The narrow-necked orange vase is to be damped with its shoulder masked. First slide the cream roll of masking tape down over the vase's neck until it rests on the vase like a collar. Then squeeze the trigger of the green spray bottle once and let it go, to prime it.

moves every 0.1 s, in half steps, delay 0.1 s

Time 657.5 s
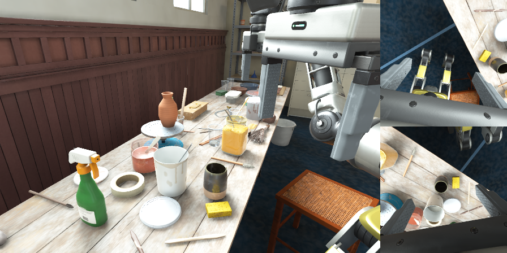C523 R547530400500600499532499405110e601501440 L533526312500600500469500595110e595494283

hold
R500496500 L500496500
R500484500e500484500 L500484500e500484500
R500468500e500466500 L500468500e500466500
R500454500e500456500 L500454500e500458502
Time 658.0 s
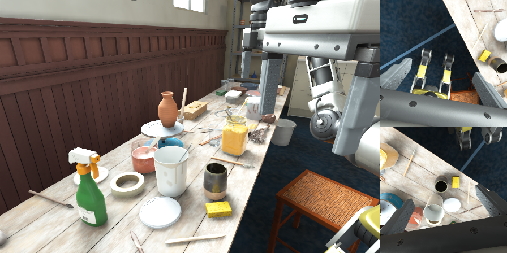C523 R547527400500600499532499405110e601500439 L533524312500600500469500595110e595493283

R500448500e498456498 L500448500e497460504
R500450500e498456498 L500450500e497460504
R500458500e500458500 L500458500e500458500
R500462500e500458500 L500460500e500458498
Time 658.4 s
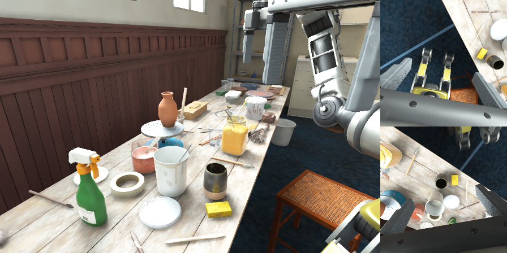C523 R547515400500600499532499405110e601488439 L533512312500600500469500595110e595482284

R500462500e500458500 L500460500e500458498
R500458500e500458500 L500460500e500458500
R500460500e500460500 L500462500e500458500
R500470500e501462504 L500470500e503458496
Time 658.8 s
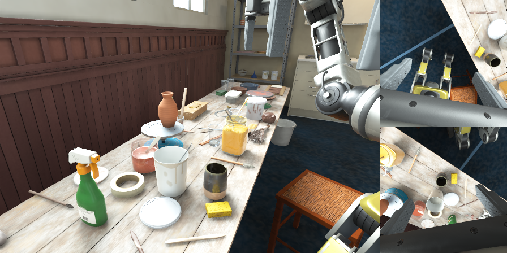C523 R547507400500600499532499405110e601481439 L533504312500600500469500595110e595475284

R500486500e501476504 L500484500e503470494
L500496500
hold
hold
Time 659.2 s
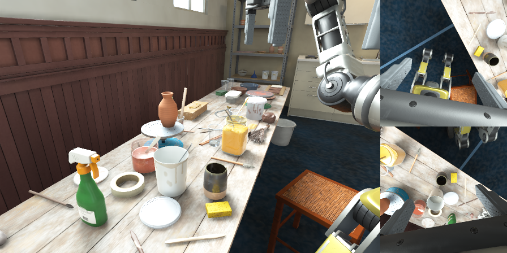C523 R547505400500600499532499405110e601476440 L533501312500600500469500595110e595469283

hold
R490508517499510506500e495518520
R477518535496522514500e495538540
R462530558493534521500
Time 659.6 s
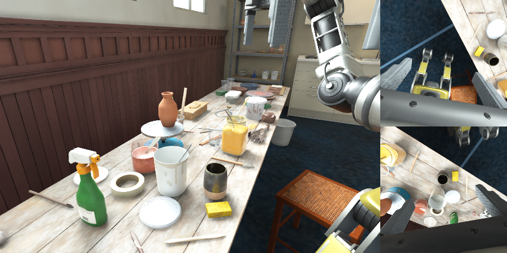C523 R545506402497600499527500404110e601477441 L533501312500600500469500595110e595470283

R452540572492544527496
R441548585487554535500e530564550
R430552592483562540496e536570547
R421554593476568543500e539572539
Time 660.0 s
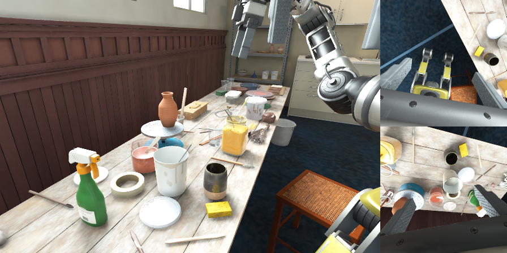C523 R532517421470595496486491401102e606493455 L533501312500600500469500595110e595469283

R414556588470570546493e541566529
R407556577461572549500e538554519
R403558566453572548493e528542514
R400558554446572543500e507524509
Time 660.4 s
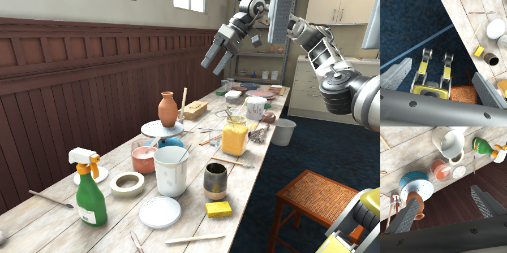C523 R515527436441581495451460422088e612503459 L533501312500600500469500595110e595470283

R400558539439568538493
R402558524435564532500
R404558510432560523492
R406562496430560513500e415542517
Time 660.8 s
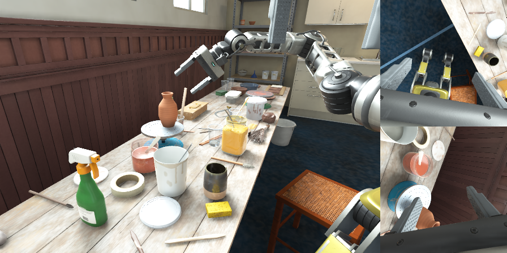C523 R494540443421562498440423478073e609508461 L533501312500600500469500595110e595469283

R406568482427560505492e399568517
R407574468426564496500
R411578456425566486493
R416582445430566479500
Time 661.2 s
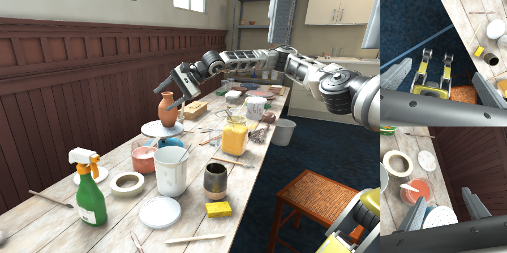C523 R474555438421561502447429546058e588520464 L533501312500600500469500595110e595469283

R425586438435568471494
R434588431442570468500
R443588424448570467496
R452588417458566466500e394556399
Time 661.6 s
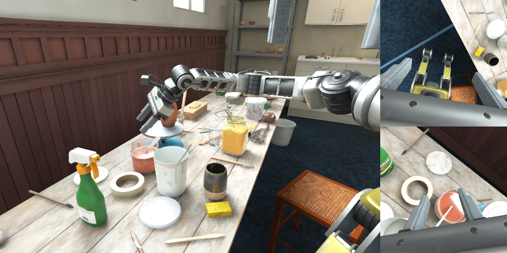C523 R458574424437578505472471592048e560541454 L533501312500600500469500595110e595469283

R459590414468560468500e407540391
R466586417476552471500
R472584422481544473500
R480566439486534480500
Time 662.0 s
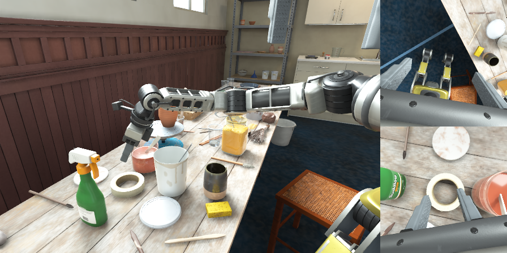C523 R450592406460591507510496599048e540551431 L533501312500600500469500595110e595469283

R486546456492522487500
R493526477497512492500
hold
R500502498
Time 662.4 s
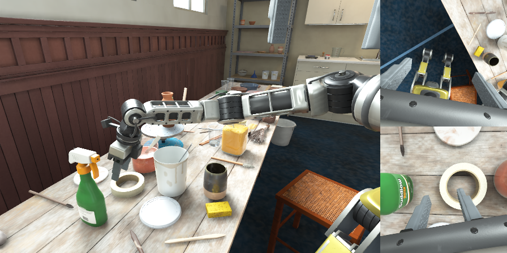C523 R447601398470595508524499597048e532553415 L533501312500600500469500595110e595469283

hold
hold
R498518502
R496542501498500500497
R494558501
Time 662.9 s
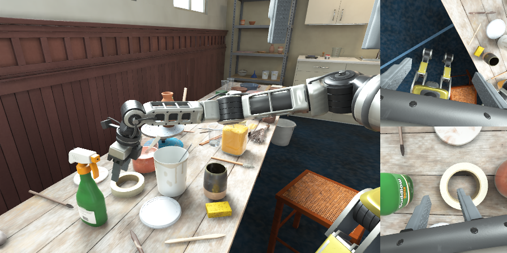C523 R447602398470595508524499597048e532553414 L533501312500600500469500595110e595469283

R494558499500500500497
R496550499
R498540500500500502490
R500524502
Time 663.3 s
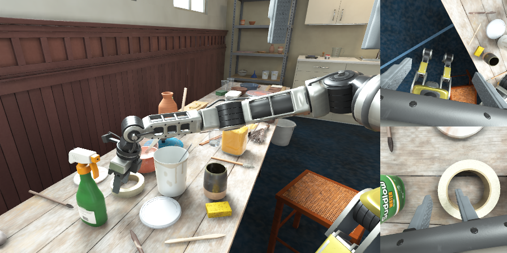C523 R446614398470595507524500597042e532556410 L533501312500600500469500595110e595469283

R500510500500500500500
hold
hold
R500500500500500500468
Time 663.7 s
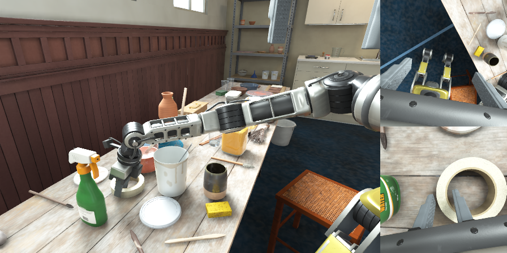C523 R446617398470595507524500597032e532558409 L533501312500600500469500595110e595469283

hold
hold
hold
R500468500
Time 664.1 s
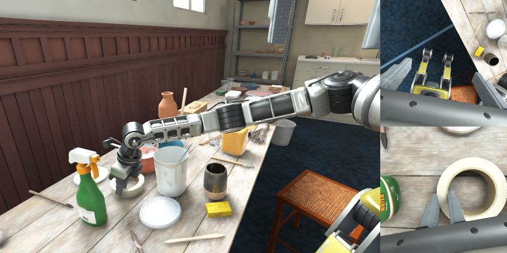C523 R446617398470595507524500597017e532558409 L533501312500600500469500595110e595469283

R500436500
R500412500
R502406502
R503398510500498500500
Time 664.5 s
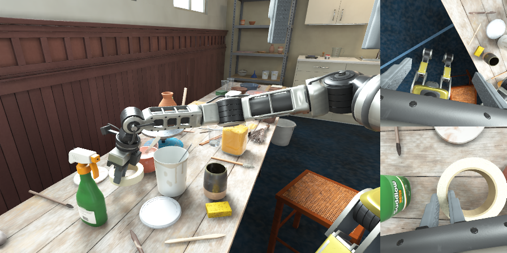C523 R446603398470595507524500597017e532554413 L533501312500600500469500595110e595469283

R507396521502496500500
R514398534502494500500
R518404545502490498500
R523410557504488499500
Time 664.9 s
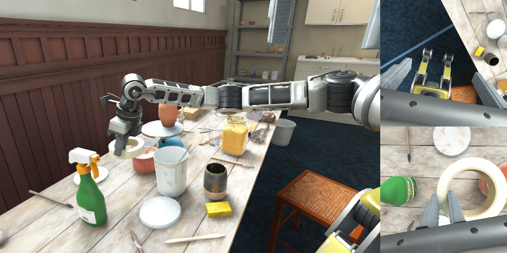C523 R448581403469595507520499598017e532546419 L533501312500600500469500595110e595469283

R525418568504488499500
R530428577504488501500
R534436583504488501500
R535442587502488498500
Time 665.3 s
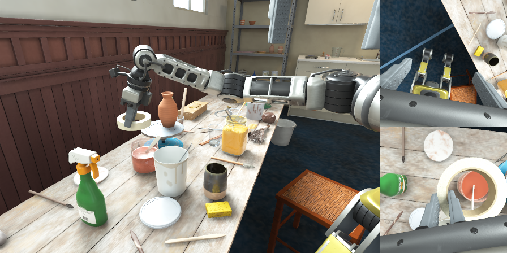C523 R454565419469595507511496599017e536539429 L533501312500600500469500595110e595469283

R534448591502488498500
R536456595504488499500
R538464598504490499500
R538470598504490501500
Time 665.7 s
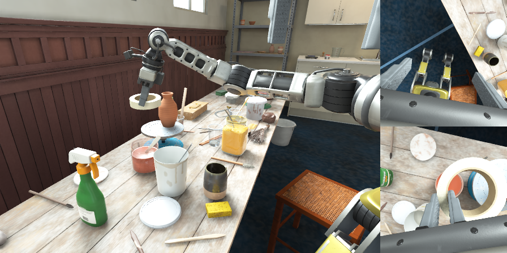C523 R462554439469595506502494600017e542534439 L533501312500600500469500595110e595469283

R539474600504490501500
R539480600504492501500
R539486600502492498500
R539492602502494498500
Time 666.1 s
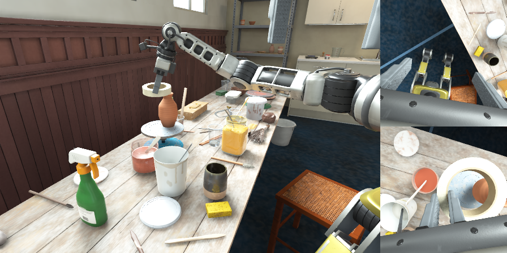C523 R470549460469595506495492600017e550531446 L533501312500600500469500595110e595469283

R538496598502496500500
R532498579
R523498555502498500500
R510500530
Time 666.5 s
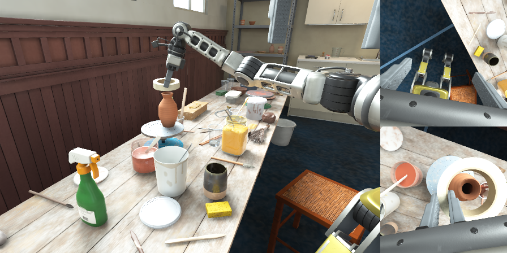C523 R478548479468595505492492599017e554529450 L533501312500600500469500595110e595469283

hold
R500500500
hold
R500502498
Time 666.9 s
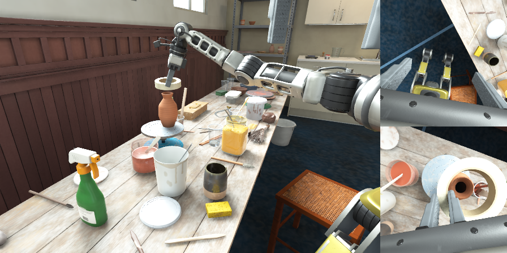C523 R478548481469595506492491599017e554528450 L533501312500600500469500595110e595469283

R497518496
R495536491
R497546494
R499546496
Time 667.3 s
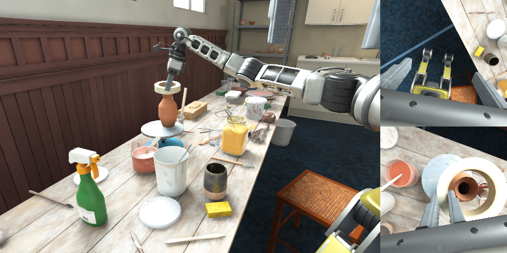C523 R478554480469595506492491599017e556530451 L533501312500600500469500595110e595469283

R500542498
R500540500
R500534500
R500526500
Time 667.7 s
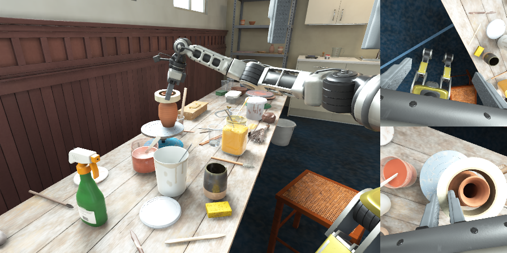C523 R478563480469595506492491599017e559533454 L533501312500600500469500595110e595469283

R500518500
R500514500
R500510500
hold
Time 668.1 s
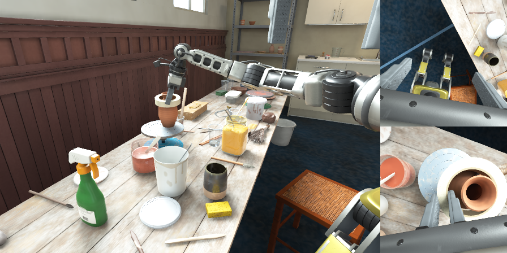C523 R478567480469595506492491599017e561534455 L533501312500600500469500595110e595469283

hold
hold
R500500500500500500510
R500500500500500500506
hold
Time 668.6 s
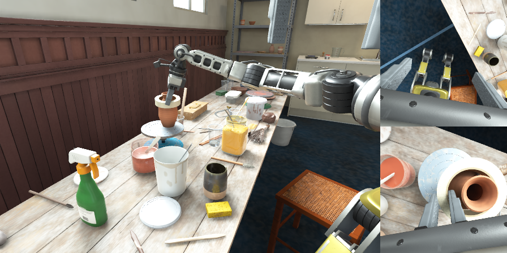C523 R478567480469595506492491599027e561534455 L533501312500600500469500595110e595469283

hold
hold
hold
R501474496
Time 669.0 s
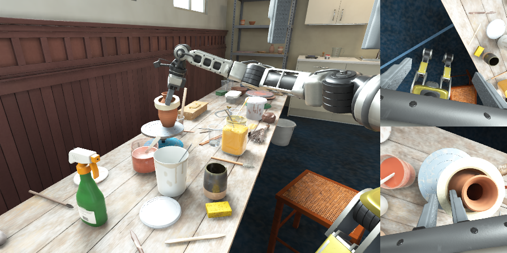C523 R478567480469595506492491599023e561534455 L533501312500600500469500595110e595469283

R501448492
R498434484500498502500
R494436471498494502503
R480448439491482509500
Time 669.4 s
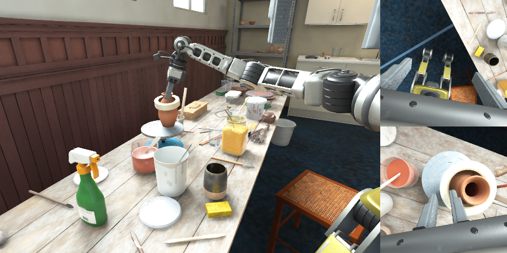C523 R478558478468595505491491599023e559533454 L533501312500600500469500595110e595469283

R466464405482472516508
R460484386477462521500
R457498377475456525518
R457510377476456529500
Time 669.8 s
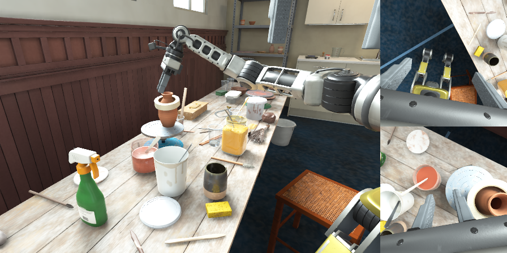C523 R470550457458589484468502595048e557534452 L533501312500600500469500595110e595469283

R457516377476458531519
R459522380478462531500
R459526382480466532518
R459528384479468534500
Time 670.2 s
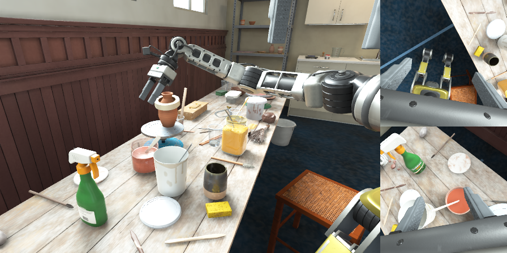C523 R462553434449576460444506583071e558537453 L533501312500600500469500595110e595469283

R459532384481468534516
R458536388481470536500e476554471
R460538390483474536505e473562462
R461540398484478532500
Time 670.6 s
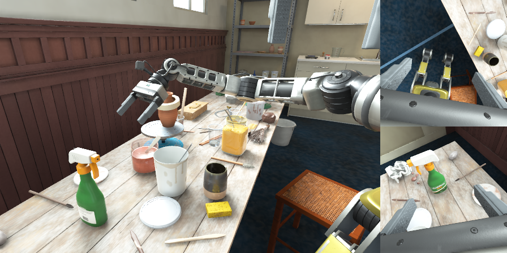C523 R453559409444555438425500566105e554546448 L533501312500600500469500595110e595469283

R462540404486480528500
R469534425489486523500
R480524449494492517500
R491512477497496508500
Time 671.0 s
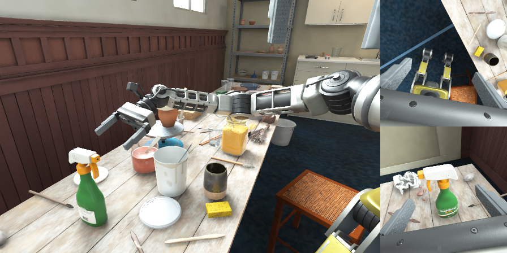C523 R445568389445536425418489556109e547558437 L533501312500600500469500595110e595470283

hold
R500498500500500500500
hold
R498502498
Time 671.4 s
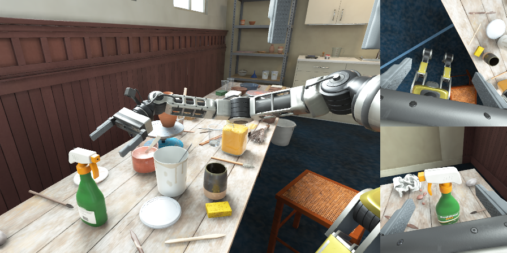C523 R444569386445533423417487554109e546560435 L533501312500600500469500595110e595470283

R486510484
R474516466500502500500
R467520455
R466524453500502500500
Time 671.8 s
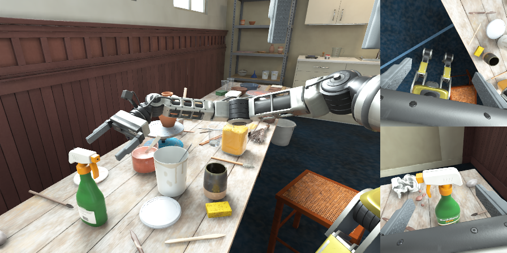C523 R441571382444533424417487555109e543560431 L533501312500600500469500595110e595470283

R467522455
R471518460500502500496
R474514466
R479512473
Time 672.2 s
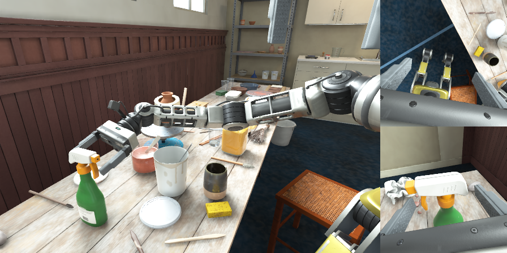C523 R435576373444533424418487556106e537560421 L533501312500600500469500595110e595470283

R488506484
R497502496
hold
R502500500500500500491
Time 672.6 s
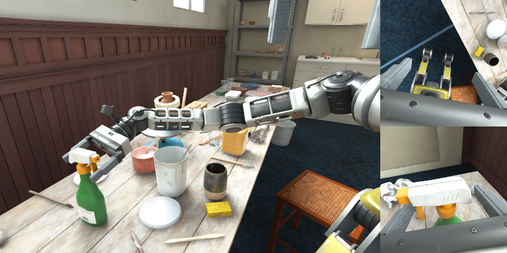C523 R432577369443533425418487556105e535559416 L533501312500600500469500595110e595470283

R500500500
R498502500
hold
R500500500500500500491
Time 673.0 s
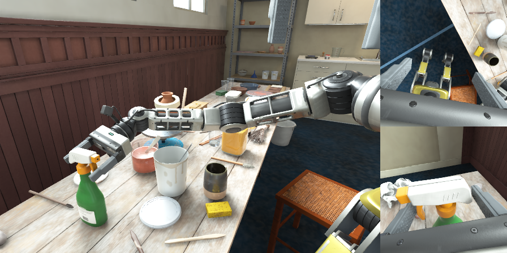C523 R432577369443533425418487556096e535560416 L533501312500600500469500595110e595470283

R498500502502500502500
R496500503503500506490
R494500503503500506500
R496500501501500504500
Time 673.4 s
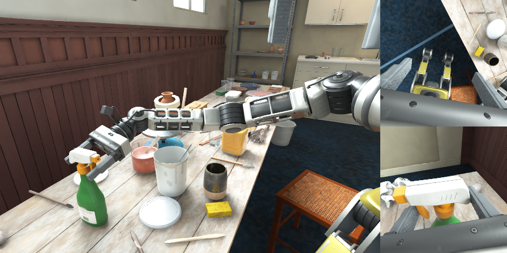C523 R431577369443533425418485556082e535559415 L533501312500600500469500595110e595470283

R496500501
R498502502502500502500
hold
R498502502502500502490
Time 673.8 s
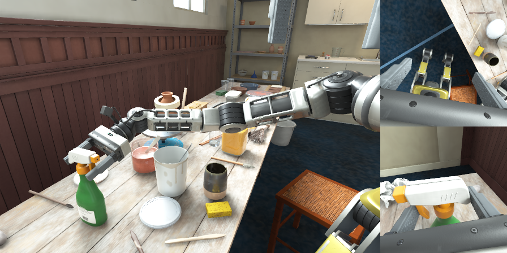C523 R431577369442532425418484555081e534559414 L533501312500600500469500595110e595470283

hold
R500500500
hold
hold
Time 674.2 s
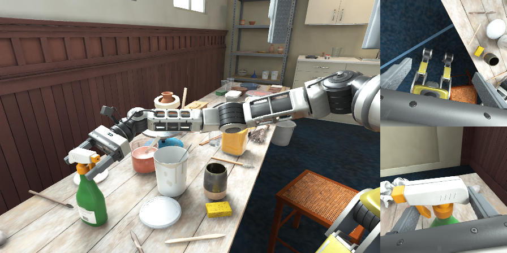C523 R430577369442532425418483555079e534559414 L533501312500600500469500595110e595470283

R500500500502500500509
R502500498500500498510
R504500497499500496504
R506498497497500496521
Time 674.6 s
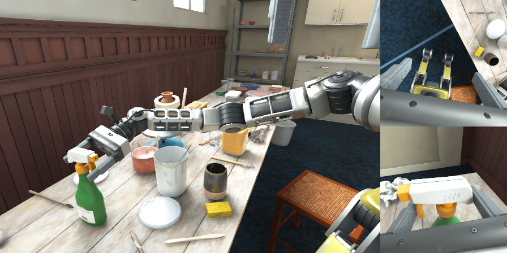C523 R431577369443533425418484555089e534559415 L533501312500600500469500595110e595470283

hold
R502500498498500498500
hold
R502498502
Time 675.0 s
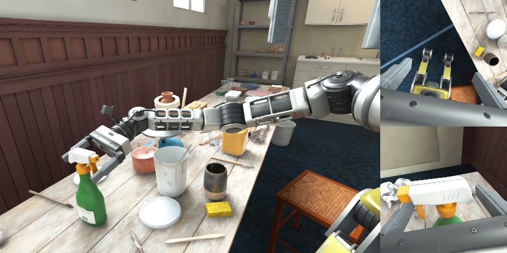C523 R432577369443533424418486556110e535560416 L533501312500600500469500595110e595470283

R516490520
R531482542
R541472558
R546462563
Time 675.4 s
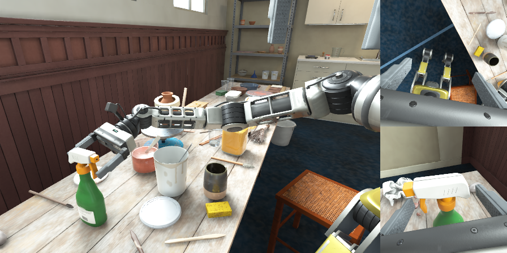C523 R435575373443533424418487556110e538561422 L533501312500600500469500595110e595470283

R548452565
R546446563
R538452549
R526468534
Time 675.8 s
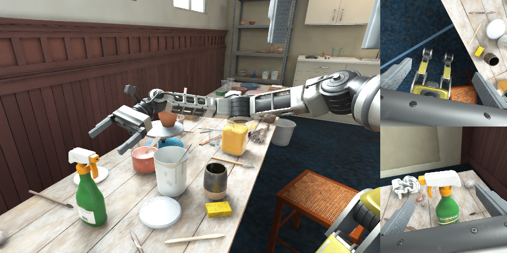C523 R445566387443533425418487556110e547558437 L533501312500600500469500595110e595470283

R512484516
R503496506
hold
R500500500
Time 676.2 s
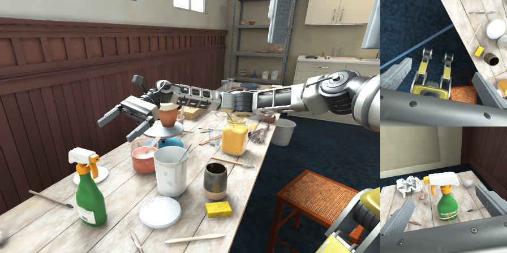C523 R449561391443533424418487556110e550556441 L533501312500600500469500595110e595470283

hold
hold
hold
hold
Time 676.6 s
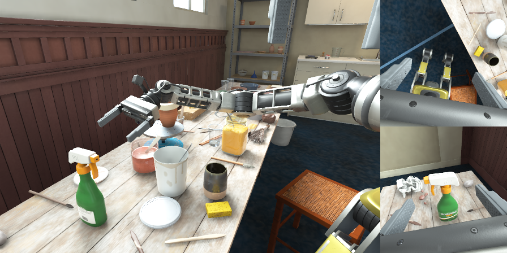C523 R449561391443533424418487556110e550556441 L533501312500600500469500595110e595470283

hold
hold
hold
hold
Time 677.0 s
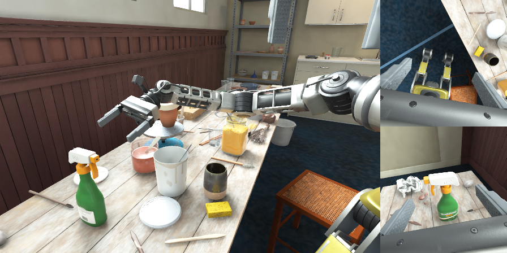C523 R449561391443533424418487556110e550556441 L533501312500600500469500595110e595470283

done
